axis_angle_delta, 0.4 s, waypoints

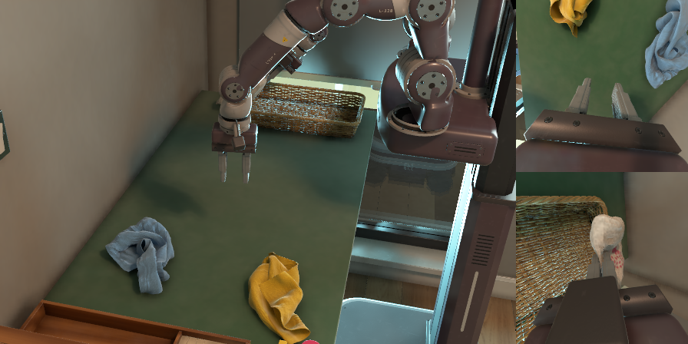R 529 -395 910, 65 15 -74, 75 1 66, 7. L 442 290 971, 0 0 -100, 99 17 0, 40. Base. Camera 116 1473 1744, 19 -83 -53, -97 -24 2

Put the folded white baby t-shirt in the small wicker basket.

right position: -6.7 -0.2 -4.7; rotation: -0.40 0.79 -0.46 2.7; gripper: 0.7
left position: 0.0 0.0 0.0; rotation: -1.00 -0.01 0.02 0.1
base: 0.0 0.0 0.0
